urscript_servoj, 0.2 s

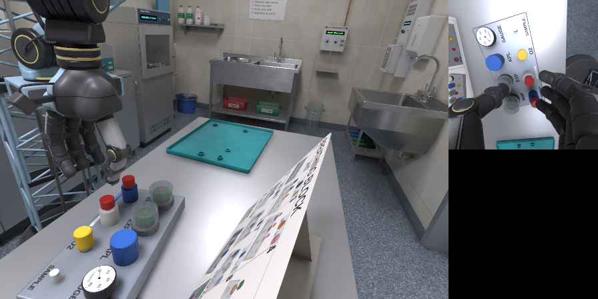R joints -27 57 -70 90 55 73 119, 759 -175 198, -2 -1 -100, -99 -17 2, 58, tips 0 -38 176, 30 36 178, 0 43 178, -30 36 178. Torso joints 551. Base. Camera 1180 -349 439, -54 72 -43, 78 63 6
servoj([-0.4693, 1.0028, -1.2171, 1.5746, 0.9551, 1.2786, 2.0720])
rq_move(159)
set_thumb([0.000, -0.038, 0.176])
set_index([0.030, 0.036, 0.178])
set_middle([0.000, 0.043, 0.178])
set_ring([-0.030, 0.036, 0.178])
set_torso([0.551])
set_base([0.000, 0.000, 0.0000])

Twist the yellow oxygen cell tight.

servoj([-0.5859, 0.9274, -1.2182, 1.6646, 0.9179, 1.2374, 1.8782])
rq_move(123)
set_thumb([0.000, -0.051, 0.176])
set_index([0.030, 0.048, 0.178])
set_middle([0.000, 0.054, 0.178])
set_ring([-0.030, 0.048, 0.178])
set_base([0.000, 0.000, -0.0002])
